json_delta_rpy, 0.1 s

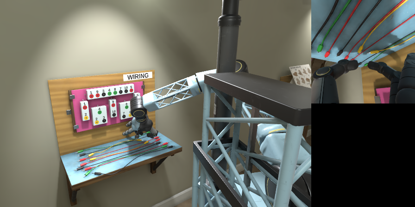R -242 784 799, 17 55 -82, -88 46 13, 23, tips 0 -25 158, 30 122 159, 0 22 160, -30 125 157. Base. Camera -377 -357 1342, 17 94 -29, 98 -18 -1

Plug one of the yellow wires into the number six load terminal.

{"arm": {"position": {"x": 0.4, "y": 0.5, "z": -11.1}, "rotation": {"roll": -0.3, "pitch": -0.6, "yaw": 1.2}, "grip": 0.16}}
